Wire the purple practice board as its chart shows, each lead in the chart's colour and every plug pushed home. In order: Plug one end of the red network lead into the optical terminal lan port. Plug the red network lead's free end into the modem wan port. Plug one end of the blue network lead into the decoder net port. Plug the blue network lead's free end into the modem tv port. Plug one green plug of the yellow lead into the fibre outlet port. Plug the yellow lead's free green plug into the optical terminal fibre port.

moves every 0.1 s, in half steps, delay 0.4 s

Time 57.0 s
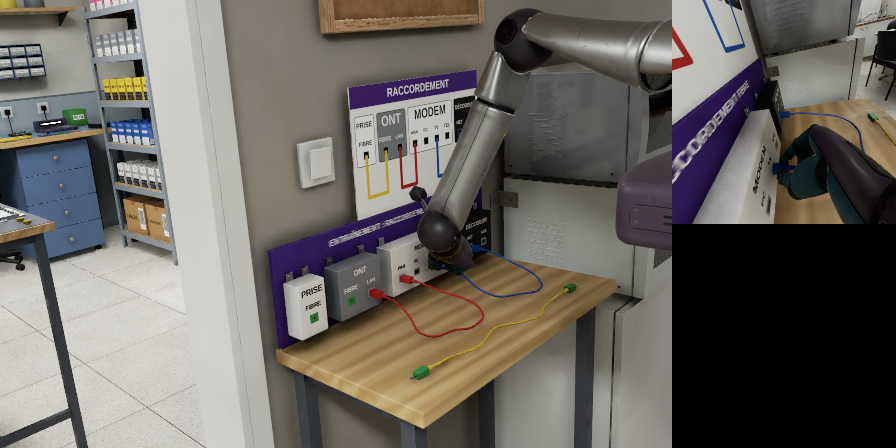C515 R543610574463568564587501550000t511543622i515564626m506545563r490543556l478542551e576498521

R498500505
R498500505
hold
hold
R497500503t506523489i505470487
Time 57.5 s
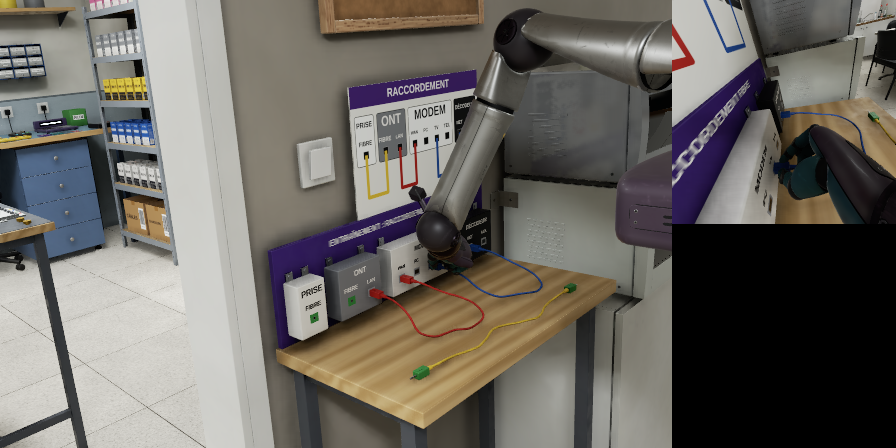C515 R543610574463568564587501550000t511543622i515565626m506545563r490543556l478542551e576498521

R500500500t502508497i502489497
R502500499t500499500i499501500
R505498496502498499500t499497500i498503500
R512488487t500495500i499504500
R519476471500496500500t502486501i500505499m500498503r500498504l501498502
R526456445500484500500t503486502m500499503r500499504l500498505
R528444417500468500500t503490502i500500499m500499508r500499505l500499504
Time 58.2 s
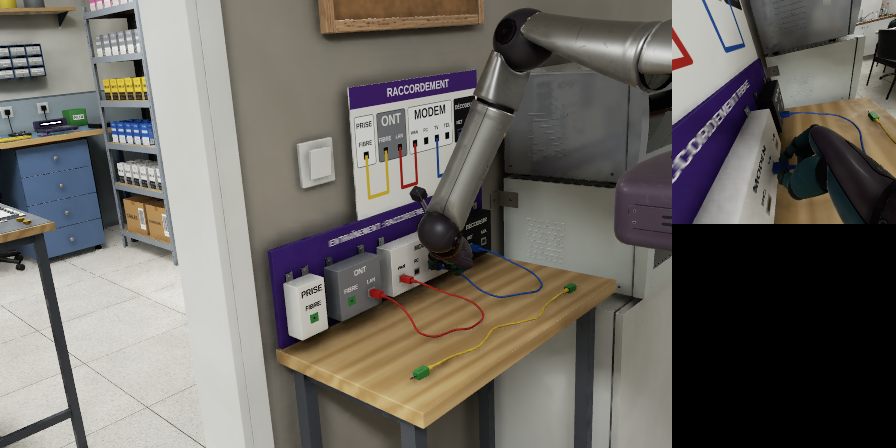C515 R543610574462567564587502550000t511542622i516566626m506545563r490543556l478542551e576498521

R520448390500452500500t502496501i500497500m500499507r500500502l500499506
R509464372500440500500i500496500m500500507r500500502e508450488
R492482362500436500500t501499500m500499503r500500502l500499504
R481494360501434502500m500500502
R474500358501434502500m500500502r500500502
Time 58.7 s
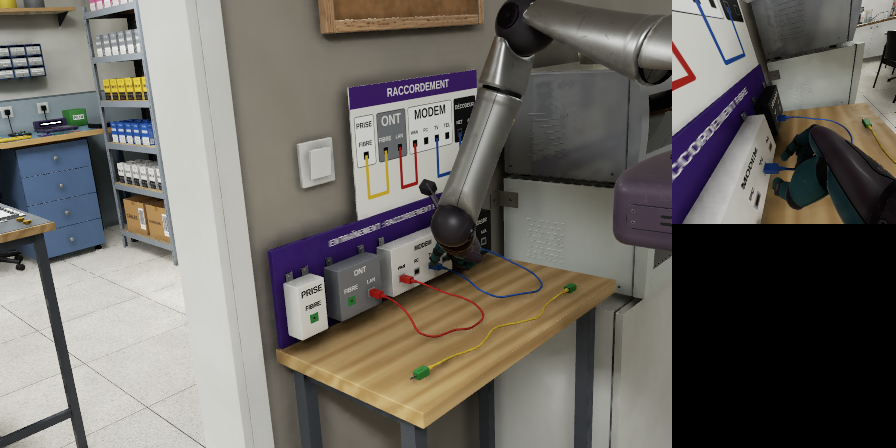C515 R546604566457567560582501557015t513528624i515571625m506544567r490542560l478540554e578490520

R472504359501434502500
R471504357501432502500m500501501r500499501
R472504359501432502500r500499501
R470504359500432500500
R469506362500434500500r500499501
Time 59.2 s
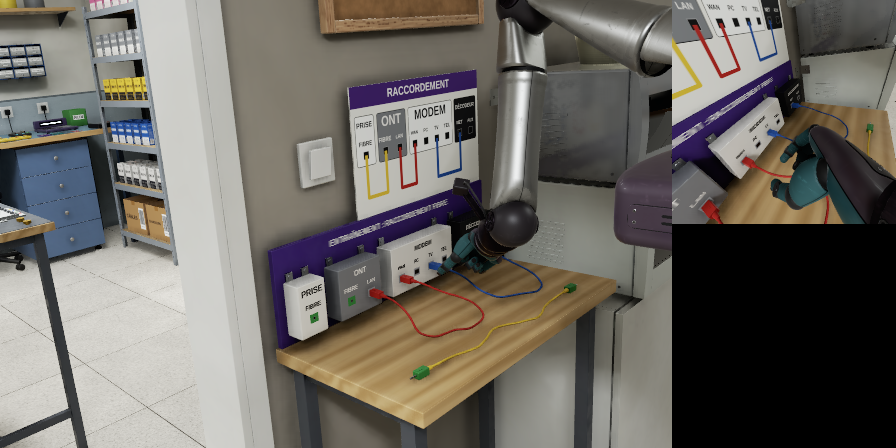C515 R544600538436567536549500587014t515526624i515568625m506543573r490542563l478539559e576484517

R470522366501434502500
R473542378501436502500r500499501
R481566411501444502500
R489578449500454500500
R498568477500472500500
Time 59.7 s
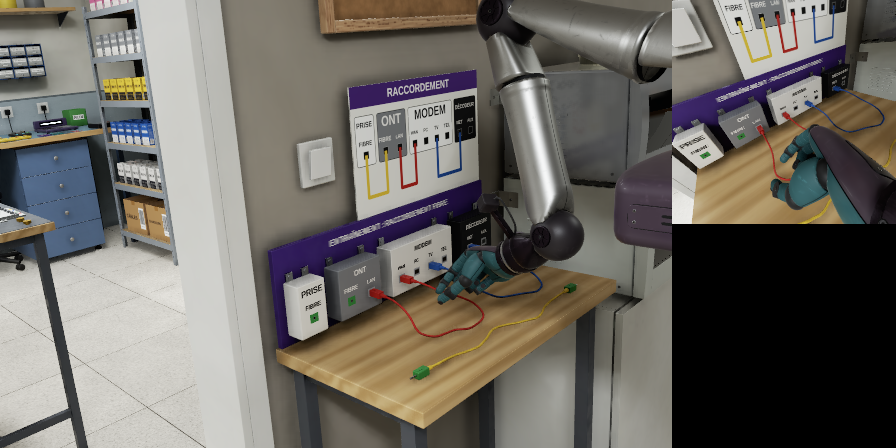C515 R537601507426567502503500600014t515526624i515568625m506543574r490541565l478539559e567489512

R501546491
R501522497
R502510499500498500500
hold
R503500501
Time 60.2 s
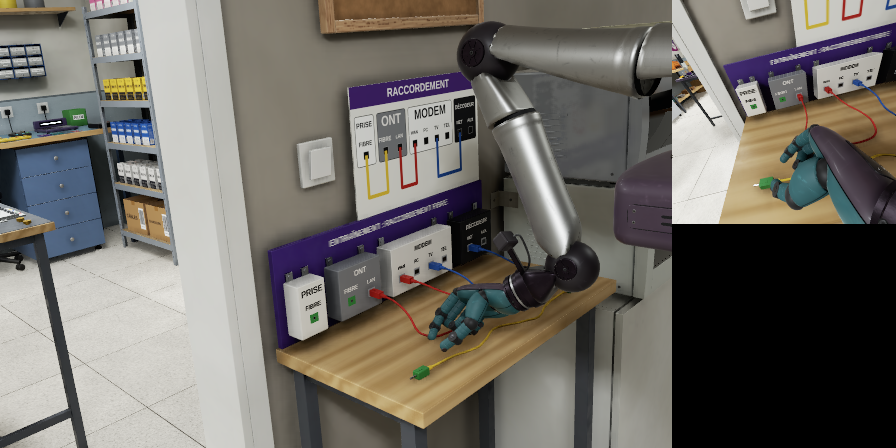C515 R533613488430567475466500594014t515526624i515568625m506543574r490540566l478539559e559503509

hold
hold
hold
hold
hold
hold
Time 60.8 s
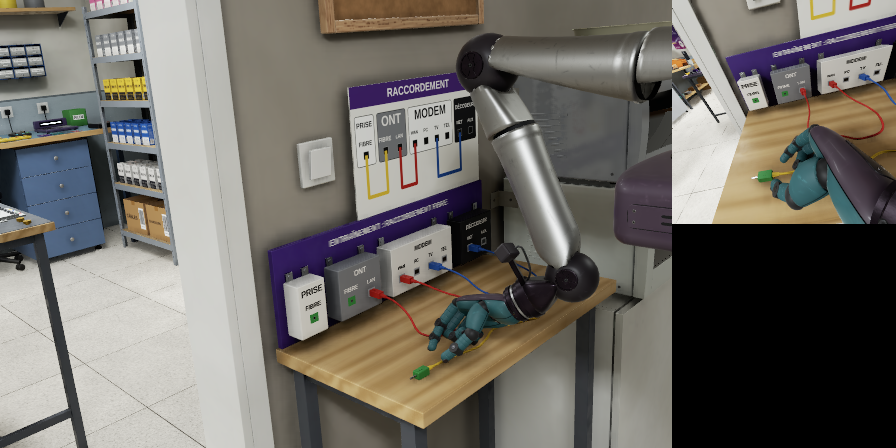C515 R533616488431567473464500593014t515526624i515568625m506543574r490540566l478539559e559506509

R499504498
R492508495
R481518488
R473526485
R473528487500502500500
R479522489t500504500i500496500
R486516492
R492510495i500496500
Rt500503500i500496500
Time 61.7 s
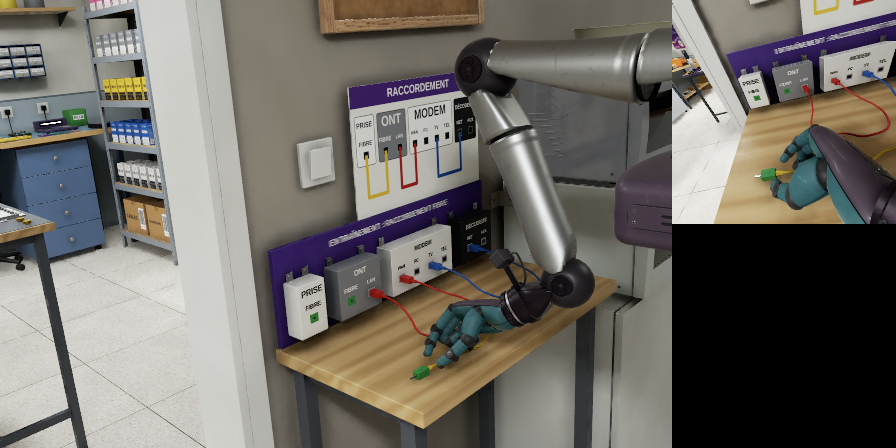C515 R530619487431567473464500593014t515526624i515568625m506543574r490540566l478539559e558509508

Rt500503500i500496500
Rt500503500i500495500
Rt500503500i501495500
Rt500504500i500499500
Rt500506499i501493498m500500499
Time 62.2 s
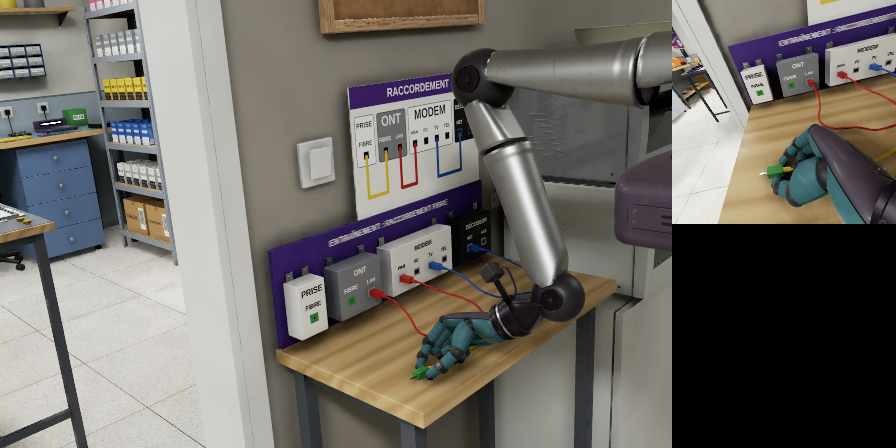C515 R526623485430567474465500594008t515530624i515563625m506544574r490540566l478539559e556512506

Rt501512497i502487496m500500497r500500497l501501498
Rt501514496i503485495
Rt500508498i501492498m500500497r500500497l501501497
R500498500i501492498m500500497r500500497
R502488499500504500500t500509498m500500497r500500497l500500498
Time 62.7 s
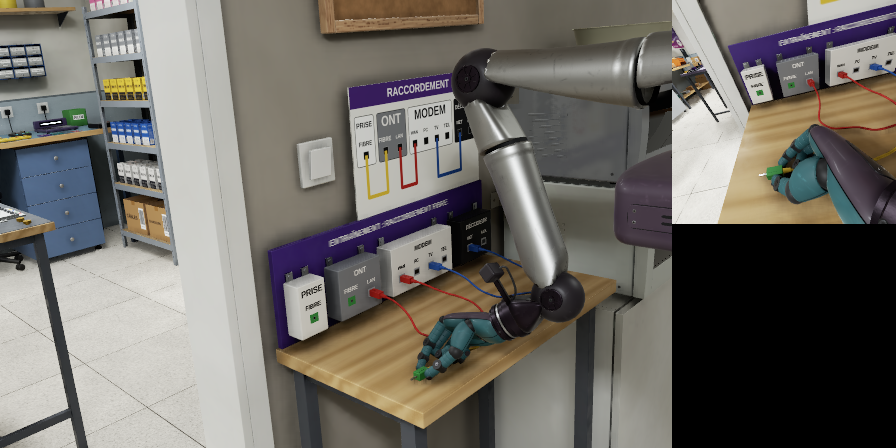C515 R526623485431567474465500594004t516532625i516560626m506544574r490540566l478539559e556512506

R499474498500510500500m500500497r500500497l500500498
R496454500500526500500e499468498
R484440504498544501500t500509497m500500497r500501497l500501498e498462494
R470440511498560501500
R453446518498568501500t500511497i502490497m500500497l500501498
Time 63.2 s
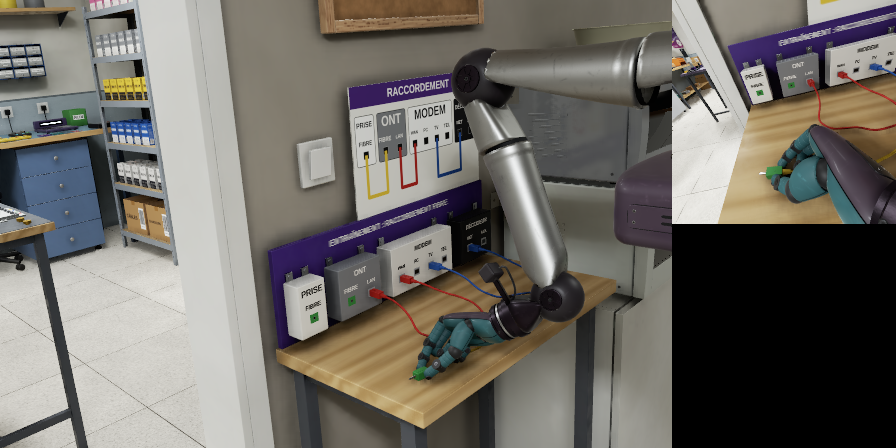C515 R526622485430567474465500594003t516532625i516558626m507544569r490540561l479540556e556512506

R440460523500572500500t500512496i502488496m500500497r499501498l500501498
R431470526500572500500t500514496i502487495
R428482530500572500500t501512496i502489496m500501498
R427488532497572499500t500508497i501492497r500502499
R428492536497574499500
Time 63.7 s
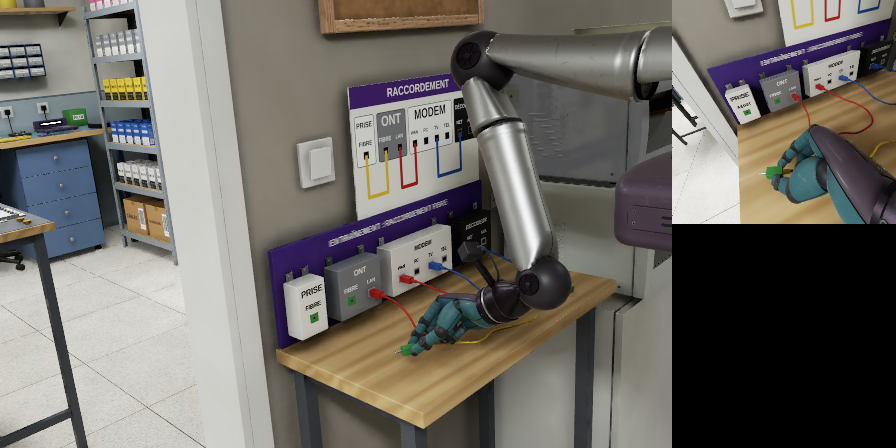C515 R522612488426567497496501600003t516533625i516558626m507544566r491541558l479541553e556505506

R427494539497574499500r500501500
R428500542498574501500m500500501
R429504544498572501500
R438510545498562501500
R446512544498550501500
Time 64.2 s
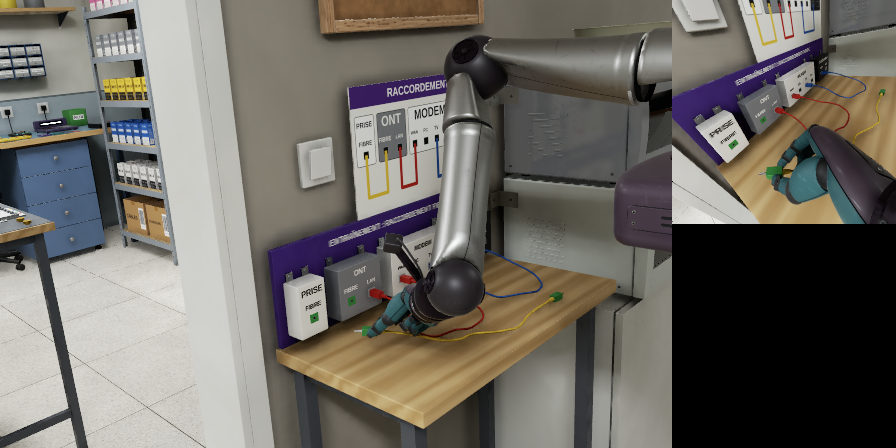C515 R506608496434567534546501589004t516532624i516558625m507545563r490543556l478542551e553508502

R462510536500532500500t501509498
R476506526
R489502515
hold
hold
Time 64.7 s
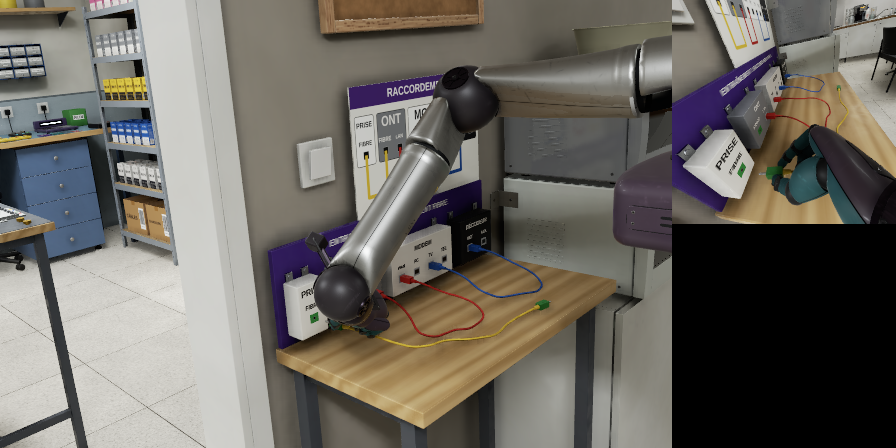C515 R492609506457568560582502557004t515532624i516558625m507545564r490543556l478542551e547518494

hold
hold
R501496504497504499500
R498496505496506495500
R495496508496506495500
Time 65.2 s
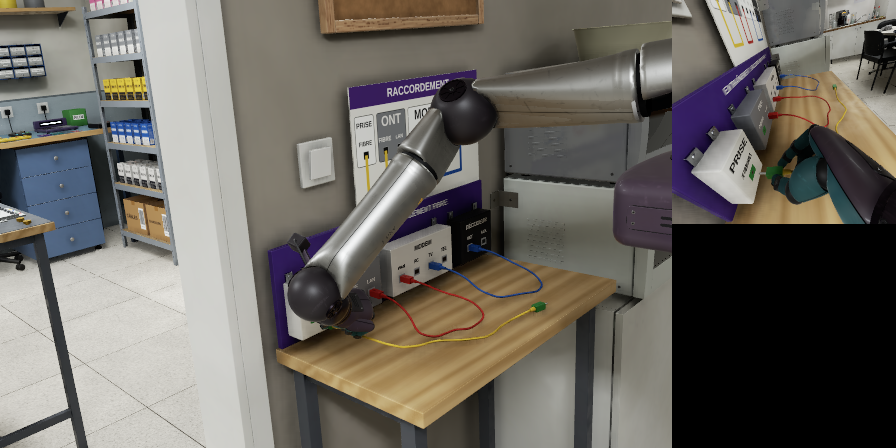C515 R489610509462568563586501551004t516532624i516558625m507545564r490543556l478542551e546522491

R494498511499504496500
R492496512
R492496512
R493498509
R495498508
R496498506500500500500
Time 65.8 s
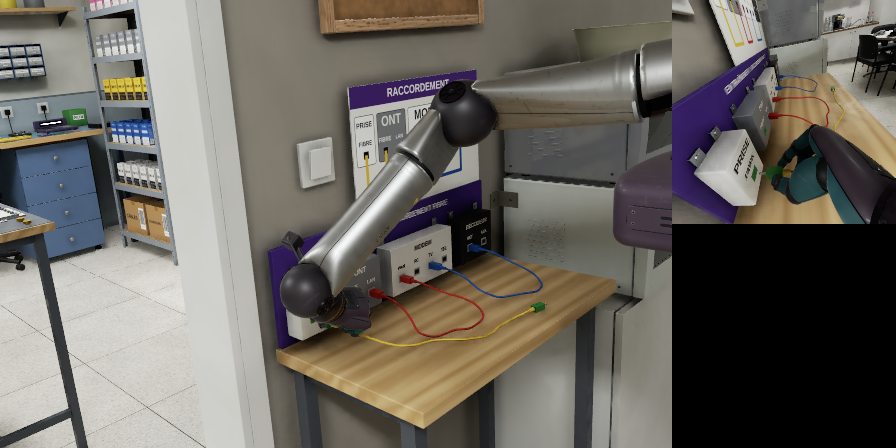C515 R488610510465570563588500548004t516532624i516558625m507545564r490543556l478542551e546522490

R498498505
Rt501510497i501490497
Rt502512497i502488496m500500499
Rt502513496i502486495
Rt503514496i503484494
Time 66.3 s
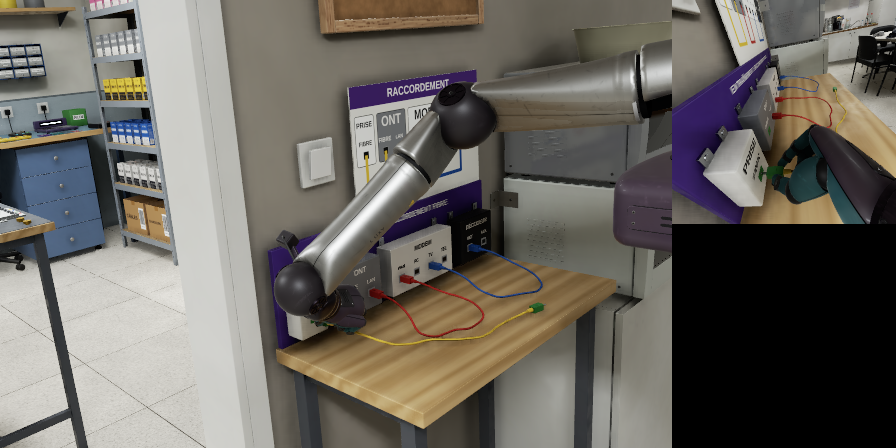C515 R486610512466570563588500548004t515533624i516558625m507545564r490543556l478542551e545523490

Rt503516495i503483493r500501499
Rt503517495i503482493l500500499
R500498504t504526490i505474488r499500500l501500500
R496498506499504503500t505535483i507466481
R492498507498506505500t506536482i507465480
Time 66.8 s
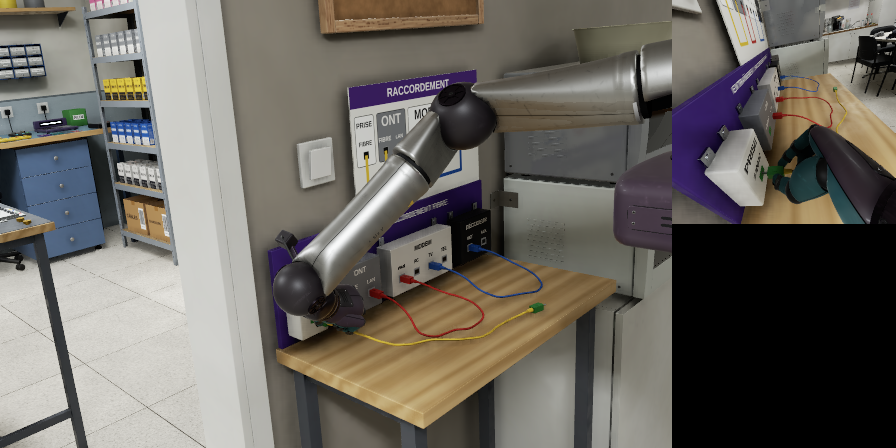C515 R486610512466570563588500548003t515534624i516558626m507545563r490543556l478542551e545523489

R489498511498506505500l500500499
R488498513498506505500r500501499
R488498513498506505500t507534483i507464479
R484498515498504505500
R481498518
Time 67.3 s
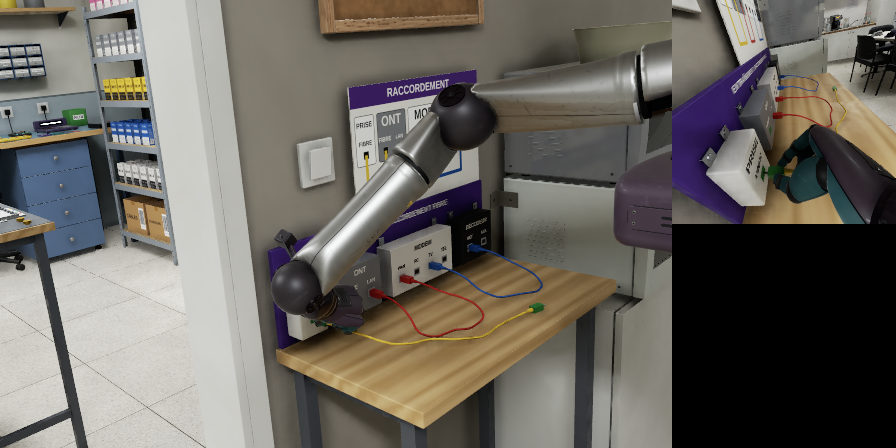C515 R486610513466570563589501547001t514535624i516557625m507545563r489543556l478542551e545523489

R481498518
R483498517t512531485
R488498513
R490498512
R495498508t509531485i507465480
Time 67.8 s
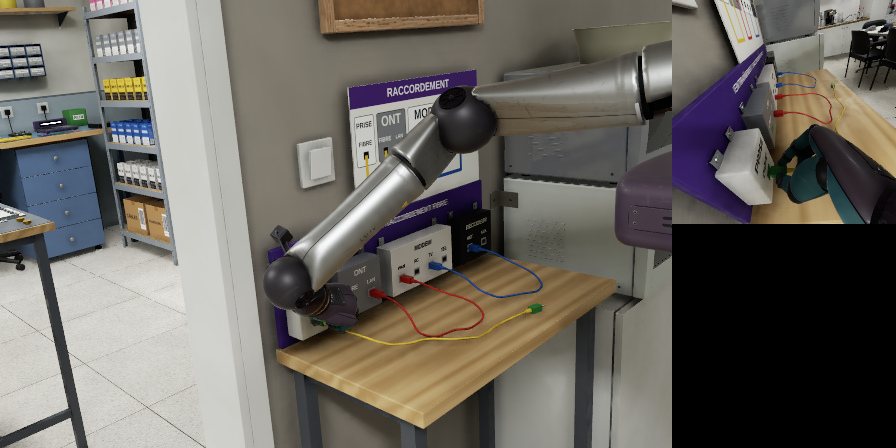C515 R483610514467570563590504543000t510538623i516558625m507545563r489543556l478542550e545524488

R500498504
R503500503
hold
R501500504
hold
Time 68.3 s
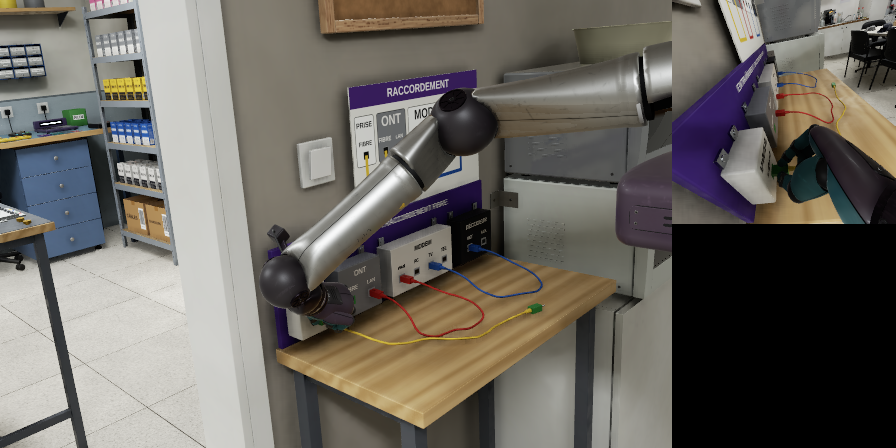C515 R483610515467571563590504543000t509539622i516558625m507545563r489543556l478542550e544525487

hold
R501500502t505517493i503481492
R503500501t500501500i500499500
R504500499t500498500i500502500
R507498495t500496500i500503500
R512490487t502489500i499508499m500500502r500499502l500499501
R520476475499498498500t505488501i499509499m500500504r501496504l500499503
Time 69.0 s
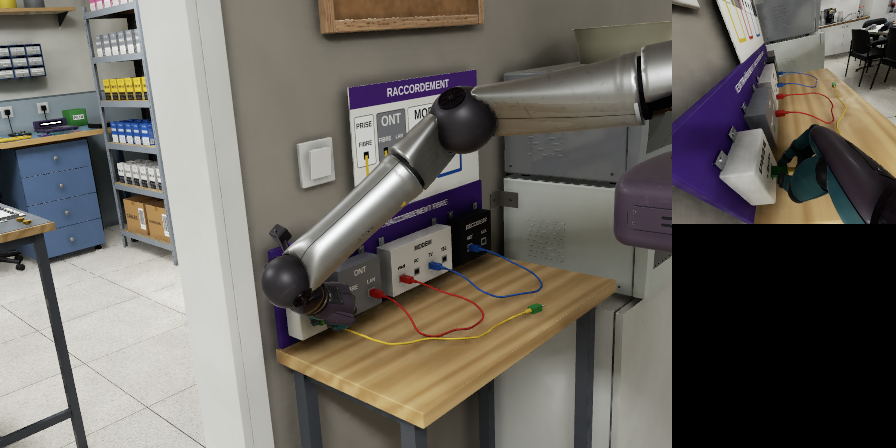C515 R483610515467570563590504543000t509538623i516559626m507545563r489543556l478542550e545524488

R538454464495490487500t505492501m500499504r500499505l501498506e511458528
R556440462492480473500t504497501i500502500m500499507r500497505l501499504e520442542
R581442476488470457500t502500501m499499507r500500506
R599456495487462449500l500500502
R612474517485460444500t501500500
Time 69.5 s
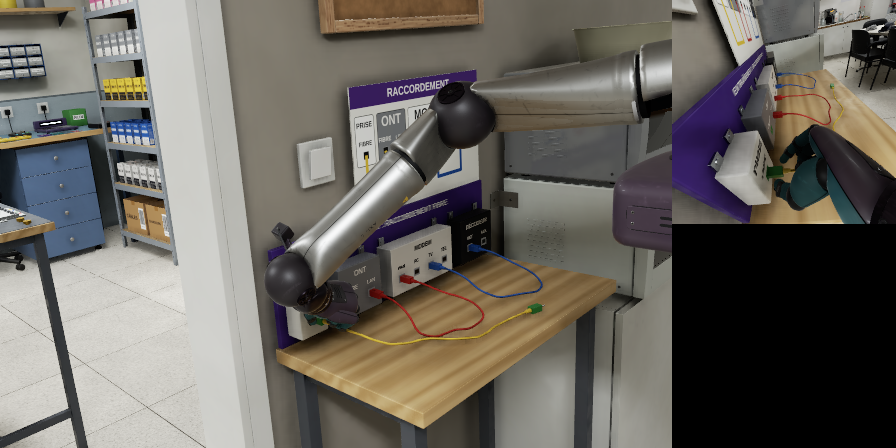C515 R485608512466570563590504544015t511526623i515568625m507545566r490541558l478541552e545523489

R617488530484458442500m500500502r500500502
R617496539484458442500l500500502
R616500541484458442500
R614500542484460442500
R614500542484460442500l501500501
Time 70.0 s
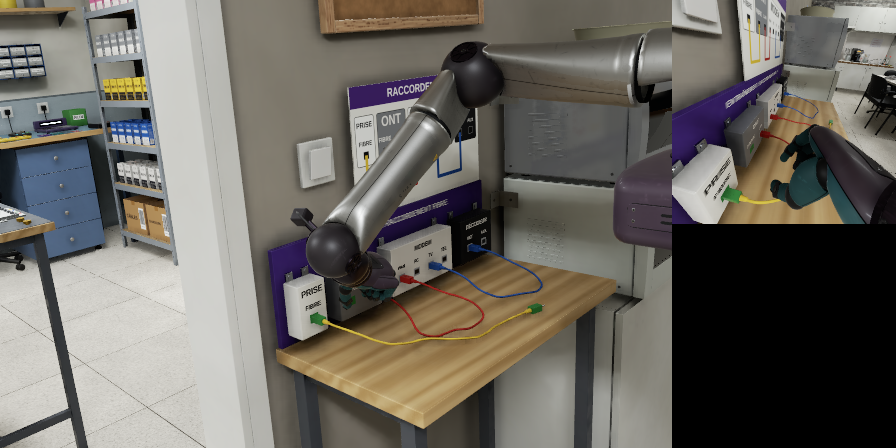C515 R503599509478584549574482564016t514525624i515569625m506543573r490540565l478540557e552509501

R614502542484460442500e555458537
R614502542482458443500e553462531
R614502540482458443500e551462528
R612502541484458442500e547460523
R613504538484458442500
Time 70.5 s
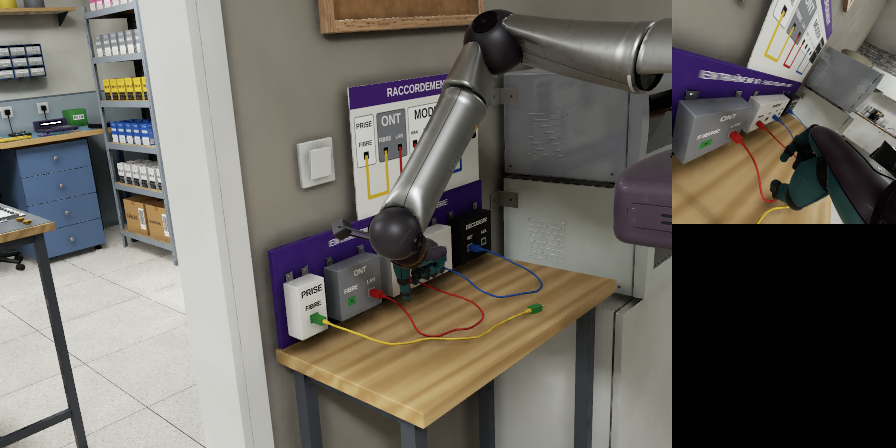C515 R527600518503593536540466585016t515525624i515569625m506543574r490540566l478539559e563498511

R613504538484458442500
R613506538484458442500
R613512538484458442500
R608528536484460442500e522496513
R596548532483460444500
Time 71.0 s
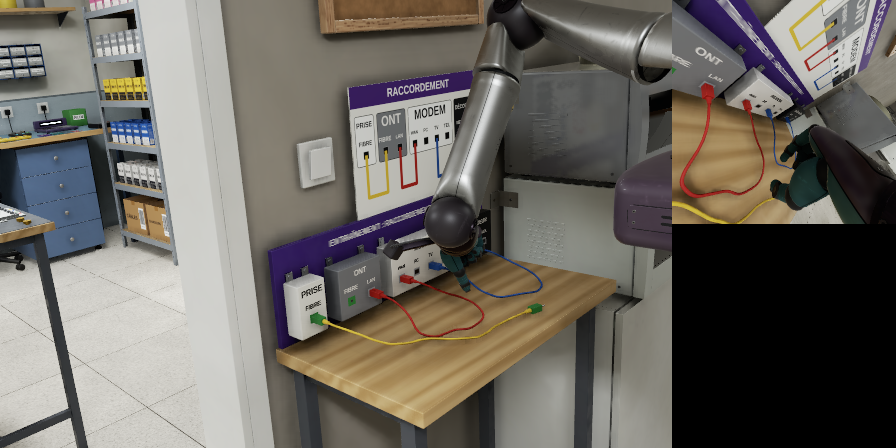C515 R552600526532590530497469595016t515525624i515569625m506543574r490540566l479540559e573489517

R571568522485464450500
R541578512489470459500
R519566504493480475500
R506544500
R504522499
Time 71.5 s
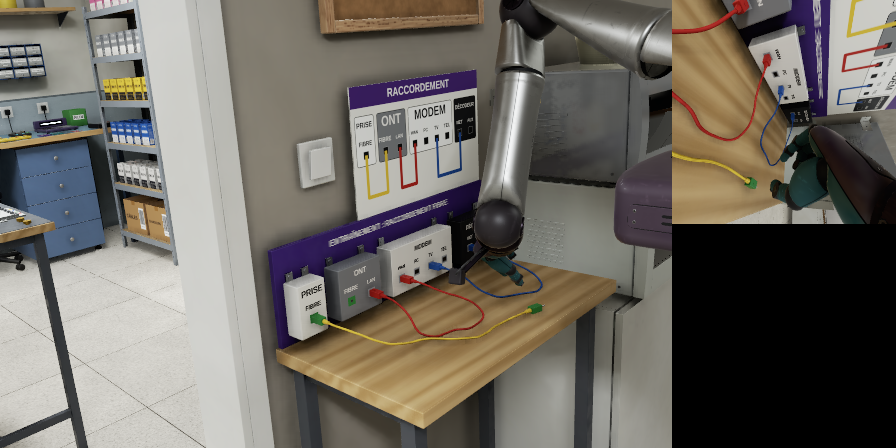C515 R573604533555576533463487592016t515525624i515569625m506543574r490540566l479540559e579486519

hold
hold
R502500499
hold
hold
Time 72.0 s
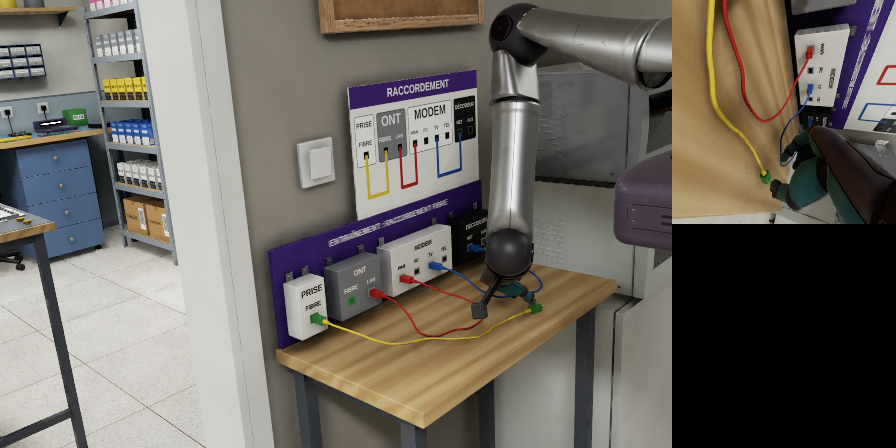C515 R578616535564567538449500586016t515525624i515569625m506543574r490540566l479540559e575496520

R506504500
R511510502
R521520505502502499500
R527526509
R525528510e511530511
R523524509t501504500i500495500
R515516507
R512510504t500504500
